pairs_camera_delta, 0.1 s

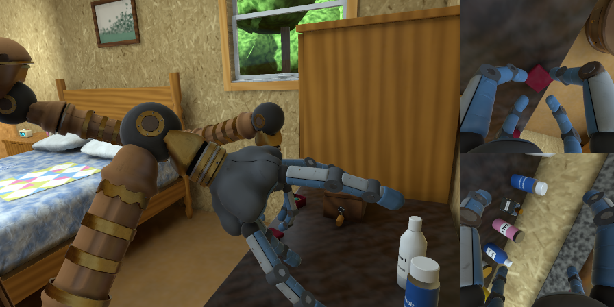R 139 111 443, 87 49 4, 35 -56 -75, 195, tips 0 -110 179, 109 0 179, 0 109 179, -109 0 179. L 113 184 876, 7 96 27, -77 22 -60, 61, tips 0 43 178, 38 0 177, 0 -38 177, -38 0 177. Camera 473, -7 -96 -27

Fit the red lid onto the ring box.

R: position x=+0 y=+0 z=+0 thumb thumb_x=+0 thumb_y=+0 thumb_z=+0 index index_x=+0 index_y=+0 index_z=+0 middle middle_x=+0 middle_y=+0 middle_z=+0 ring ring_x=+0 ring_y=+0 ring_z=+0 | L: position x=-1 y=+11 z=+3 grip=+7 thumb thumb_x=+0 thumb_y=+0 thumb_z=+1 index index_x=+6 index_y=+0 index_z=+2 middle middle_x=+0 middle_y=-6 middle_z=+2 ring ring_x=-6 ring_y=+0 ring_z=+2
